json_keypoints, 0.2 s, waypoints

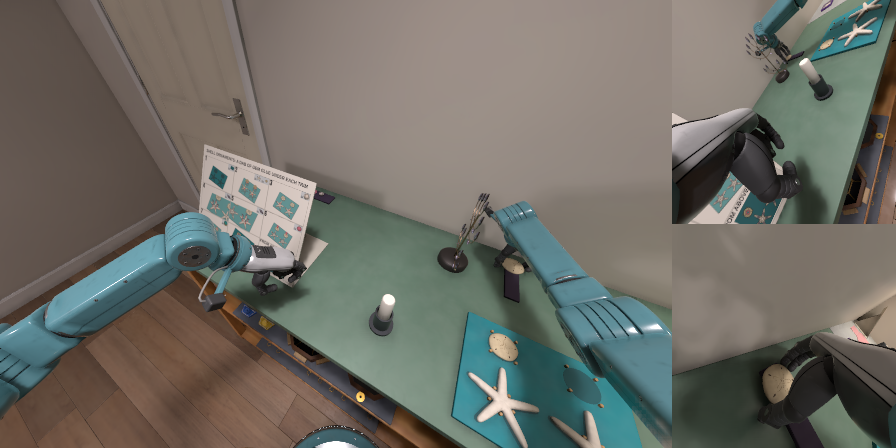R 554 -532 15, -1 0 -100, -7 -100 0, 70, tips 15 5 124, 21 89 125, 4 89 125. L 422 118 122, 0 0 -100, -50 86 0, 13, tips 18 -27 107, 18 -67 107, 7 -43 74. Base. Head 0 44. Camera 156 0 570, 72 0 -70, 0 -100 0
{"right": {"points": [554.5, -531.9, 134.5, 557.0, -487.3, 14.5, 550.6, -576.6, 14.5], "thumb": [15.3, 4.5, 124.3], "index": [21.4, 89.3, 125.1], "middle": [4.4, 88.8, 125.2]}, "left": {"points": [421.8, 118.6, 241.5, 413.8, 132.5, 121.5, 430.3, 104.1, 121.6], "thumb": [17.6, -27.3, 106.6], "index": [17.6, -66.9, 107.4], "middle": [6.5, -43.5, 74.0]}, "base": [0.0, 0.0, 0.000], "head": [-0.002, 0.769]}

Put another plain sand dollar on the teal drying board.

{"right": {"points": [553.6, -532.9, 135.5, 556.9, -492.4, 15.5, 551.1, -573.5, 15.5], "thumb": [15.3, 11.5, 124.3], "index": [21.4, 84.3, 125.1], "middle": [4.4, 86.8, 125.2]}, "left": {"points": [422.0, 118.6, 241.5, 413.9, 132.5, 121.5, 430.4, 104.0, 121.5], "thumb": [17.6, -27.2, 106.6], "index": [17.6, -67.0, 107.5], "middle": [6.5, -43.5, 74.1]}, "head": [-0.004, 0.770]}
